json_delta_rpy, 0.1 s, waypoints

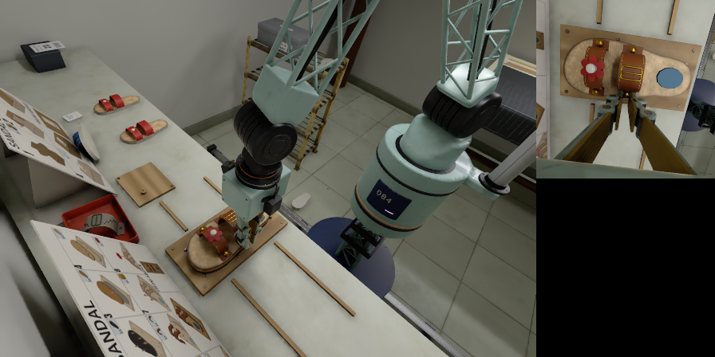R 646 -185 69, 0 0 -100, -100 -1 0, 12. Camera 944 53 693, -56 -40 -72, -69 71 15

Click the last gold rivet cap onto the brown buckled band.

{"arm": {"position": {"x": 0.0, "y": 0.0, "z": -2.9}, "rotation": {"roll": 0.0, "pitch": -0.3, "yaw": -0.1}, "grip": 0.00}}
